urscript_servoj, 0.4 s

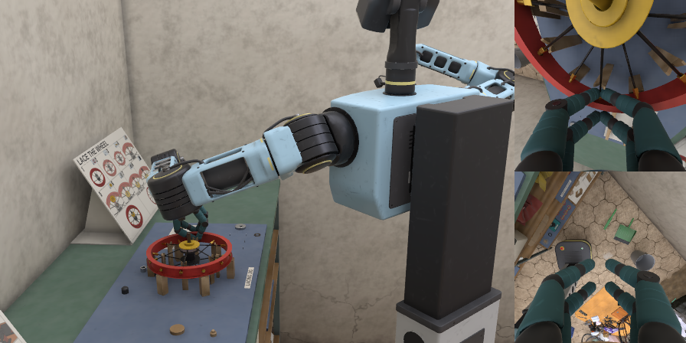R joints 112 88 -85 127 -72 111 -48, 332 -341 333, 0 0 -100, 1 -100 0, 13, tips 19 -14 131, 19 15 131, -19 15 131, -19 -14 131. L joints 55 53 -64 86 -93 75 82, 515 245 88, 3 -33 -94, 57 78 -26, 0, tips 19 7 129, 19 -7 129, -19 -5 129, -19 5 129. Torso joints 754. Base. Camera -688 904 683, 77 -56 -30, -59 -81 -2
servoj([1.9579, 1.5386, -1.4857, 2.2179, -1.2618, 1.9332, -0.8388]) # right
rq_move(226) # right
set_thumb([0.019, -0.014, 0.131]) # right
set_index([0.019, 0.015, 0.131]) # right
set_middle([-0.019, 0.015, 0.131]) # right
set_ring([-0.019, -0.014, 0.131]) # right
servoj([0.9671, 0.9291, -1.1137, 1.4966, -1.6215, 1.3174, 1.4229]) # left
rq_move(255) # left
set_thumb([0.019, 0.007, 0.129]) # left
set_index([0.019, -0.007, 0.129]) # left
set_middle([-0.019, -0.005, 0.129]) # left
set_ring([-0.019, 0.005, 0.129]) # left
set_torso([0.754])
set_base([0.000, 0.000, 0.0000])

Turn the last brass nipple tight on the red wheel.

servoj([1.9577, 1.5375, -1.4859, 2.2176, -1.2621, 1.9329, -0.8382]) # right
set_index([0.019, 0.014, 0.131]) # right
set_middle([-0.019, 0.014, 0.130]) # right
servoj([0.9766, 0.7294, -1.0291, 0.9208, -1.2570, 1.5632, 1.2305]) # left
rq_move(254) # left
set_thumb([0.019, -0.005, 0.123]) # left
set_index([0.019, 0.013, 0.118]) # left
set_middle([-0.019, 0.013, 0.118]) # left
set_ring([-0.019, -0.013, 0.118]) # left
set_base([0.000, 0.000, 0.0002])
